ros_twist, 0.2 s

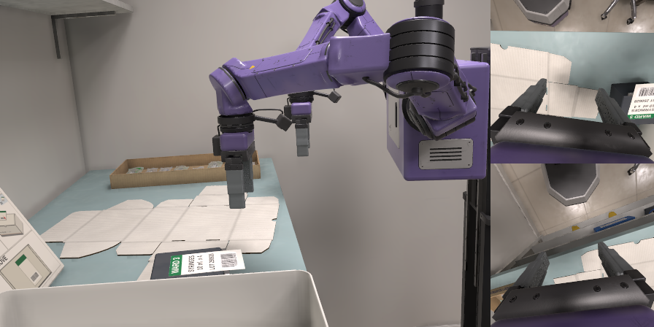R 356 -56 131, 0 0 -100, 0 100 0, 94. L 455 346 126, 0 0 -100, 0 100 0, 94. Base. Camera 285 1244 391, 17 -96 -22, -98 -16 -7

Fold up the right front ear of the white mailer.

right_twist: {linear: {x: 0.000, y: 0.000, z: 0.000}, angular: {x: 0.00, y: 0.00, z: 0.00}}
right_gripper: {position: 0.094}
left_twist: {linear: {x: 0.000, y: 0.000, z: 0.000}, angular: {x: 0.00, y: 0.00, z: 0.00}}
left_gripper: {position: 0.094}
cmd_vel: {linear: {x: 0.208, y: -0.001}, angular: {z: -0.06}}
